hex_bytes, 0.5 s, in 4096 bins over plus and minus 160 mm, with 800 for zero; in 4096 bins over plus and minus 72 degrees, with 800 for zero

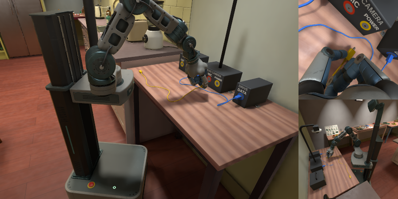R 289 413 858, 47 87 17, 35 -1 -94, 13, tips 0 -16 158, -23 0 94, 0 16 159, 16 0 122. Base. Camera 482, 1 51 86, 100 -1 0

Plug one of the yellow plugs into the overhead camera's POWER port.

9D47959548328027B4FF5800800800800800800800800800800800800800800800
